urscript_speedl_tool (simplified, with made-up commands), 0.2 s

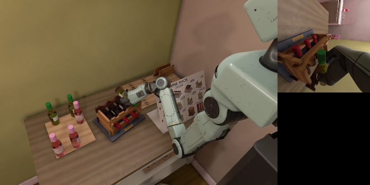R -21 829 805, -49 62 61, -73 10 -68, 38, tips 21 28 148, 30 85 150, 8 86 150, -13 52 67. Base. Camera 1012, 4 70 72, 100 -6 0

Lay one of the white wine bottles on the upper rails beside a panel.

speedl(in_tool([0.023, 0.003, 0.024, 0.00, 0.00, 0.00]), a=5)
rq_move(203)
set_thumb([0.000, 0.000, 0.000])
set_index([0.000, 0.000, 0.000])
set_middle([0.000, 0.000, 0.000])
set_ring([0.000, 0.000, 0.000])
set_base([0.000, 0.000, 0.00])
